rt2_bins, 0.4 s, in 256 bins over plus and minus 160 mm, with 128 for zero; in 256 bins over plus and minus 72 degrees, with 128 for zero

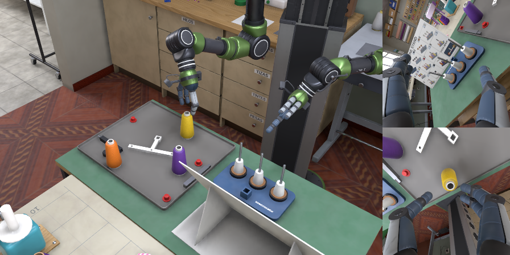R 362 -350 975, -2 -1 -100, -72 -69 2, 54, tips 0 -36 145, 12 35 147, -12 35 147. L 375 -33 999, 87 -41 -28, -42 -30 -86, 126, tips 0 75 145, 12 -74 147, -12 -74 147. Base. Camera 1405 45 1787, -73 -27 -63, -35 94 0

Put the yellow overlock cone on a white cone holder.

0 127 127 123 128 128 127 147 128 128 128 128 128 128 128 128 128 128 128 128 128 128 128 0 128 128 128 128 128 128 128 128 128 128 128 128
